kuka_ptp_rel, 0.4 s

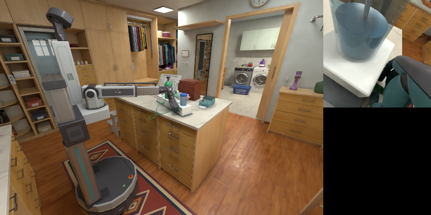R joints 21 85 189 -19 -72 83, 714 -299 917, 20 26 -94, -10 -95 -29, 10, tips 18 27 104, 17 69 105, 6 36 86, -8 30 76, -18 32 68. Torso joints 688. Base. Camera -150 -1196 1475, 56 73 -39, 79 -62 -3

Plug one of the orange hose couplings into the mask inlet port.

PTP_REL {A1 -0.62, A2 2.36, A3 -16.5, A4 -0.92, A5 -1.79, A6 0.62}
GRIP(10.7)
SET_ring({ring_x 0.0, ring_y 0.9, ring_z 1.3})
SET_little({little_x -0.1, little_y -0.2, little_z 1.0})
